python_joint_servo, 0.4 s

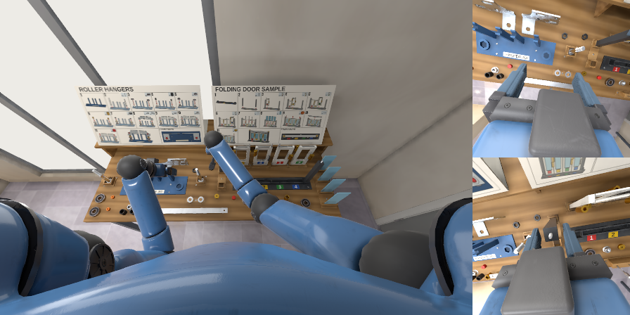R joints -35 29 72 -11 -84 34, 584 88 220, 34 0 -94, 1 -100 0, 46. L joints 21 -4 130 8 -104 -17, 437 320 294, 39 0 -92, 0 -100 0, 94. Torso joints 845. Base. Head 0 58. Camera 99 0 956, 53 0 -85, 0 -100 0
right.servo_j([-0.618, 0.500, 1.256, -0.199, -1.471, 0.599])
right.gripper.move(0.046)
left.servo_j([0.367, -0.075, 2.267, 0.142, -1.813, -0.303])
left.gripper.move(0.094)
torso.move(0.845)
base.move(0.000, 0.000, 0.000)
head.move(-0.001, 1.012)

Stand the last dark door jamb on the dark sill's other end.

right.servo_j([-0.606, 0.517, 1.157, -0.197, -1.385, 0.602])
left.servo_j([0.367, -0.075, 2.268, 0.142, -1.813, -0.303])
